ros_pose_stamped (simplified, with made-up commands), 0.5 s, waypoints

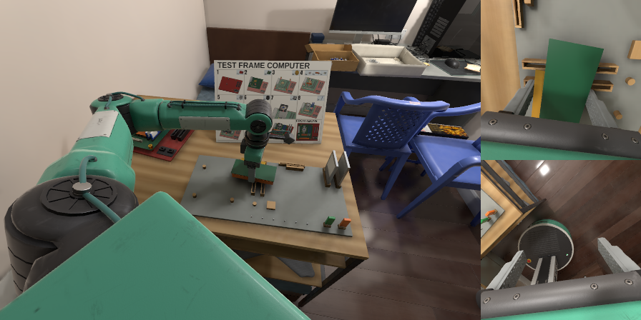R 442 -236 283, 0 0 -100, 0 -100 0, 110. L 489 305 43, 0 0 -100, -91 -42 0, 75. Base. Head 40 47. Camera 116 51 572, 52 44 -73, 64 -77 0
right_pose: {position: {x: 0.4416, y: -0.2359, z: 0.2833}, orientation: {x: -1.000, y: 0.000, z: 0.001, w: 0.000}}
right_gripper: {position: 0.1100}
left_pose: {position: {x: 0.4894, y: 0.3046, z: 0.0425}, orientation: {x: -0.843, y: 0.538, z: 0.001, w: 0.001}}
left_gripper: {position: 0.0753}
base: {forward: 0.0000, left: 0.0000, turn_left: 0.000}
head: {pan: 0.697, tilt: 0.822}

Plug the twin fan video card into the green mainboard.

right_pose: {position: {x: 0.4418, y: -0.2359, z: 0.2831}, orientation: {x: -1.000, y: 0.000, z: 0.001, w: 0.000}}
left_pose: {position: {x: 0.4891, y: 0.2480, z: 0.1790}, orientation: {x: -0.836, y: 0.548, z: 0.000, w: 0.001}}
left_gripper: {position: 0.0654}
base: {forward: 0.0000, left: 0.0001, turn_left: 0.000}
